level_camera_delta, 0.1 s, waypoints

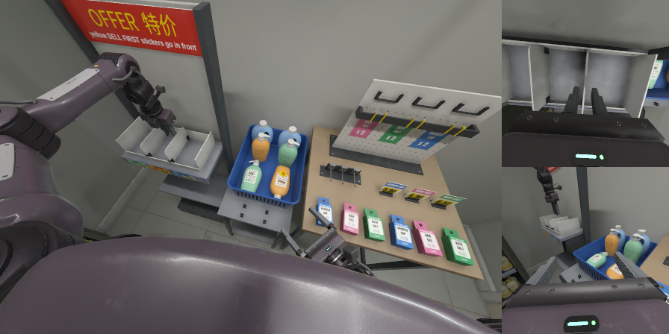R 152 537 145, -55 17 82, 83 0 56, 110. L -346 518 519, 4 99 13, 96 0 -27, 22. Base. Camera 869, 0 84 55, 100 0 0

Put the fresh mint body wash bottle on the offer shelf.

R500500500499500501500 L510491497500500500500 B500500500
